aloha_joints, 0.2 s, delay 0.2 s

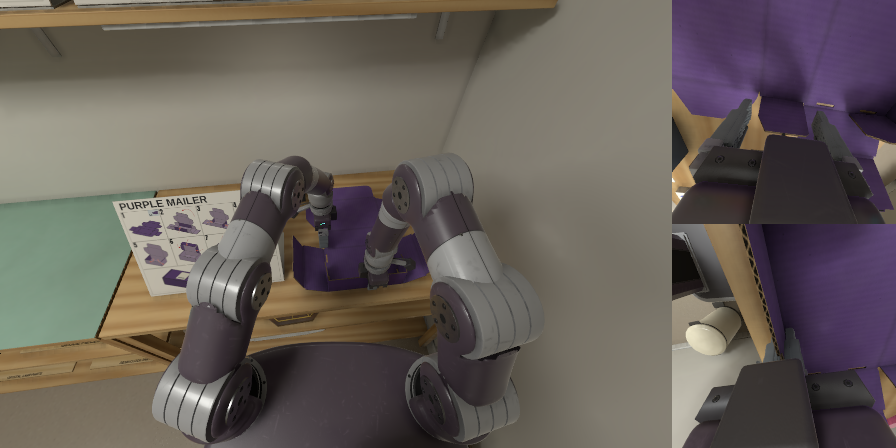R joints -15 26 35 108 -1 11 -80, 359 -110 21, 0 -1 -100, 99 12 0, 7. L joints -17 53 10 73 0 44 -66, 531 45 51, -1 1 -100, -99 -11 1, 88. Torso joints 710. Base. Head 0 52. Camera 16 0 759, 61 0 -79, 0 -100 0
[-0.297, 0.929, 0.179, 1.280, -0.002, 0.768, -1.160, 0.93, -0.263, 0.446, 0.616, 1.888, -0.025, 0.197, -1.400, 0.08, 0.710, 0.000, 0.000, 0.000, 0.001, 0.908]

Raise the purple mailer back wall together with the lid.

[-0.305, 0.910, 0.206, 1.320, -0.002, 0.715, -1.151, 0.93, -0.262, 0.470, 0.620, 1.870, -0.017, 0.195, -1.409, 0.00, 0.710, 0.000, 0.000, 0.000, 0.001, 0.908]
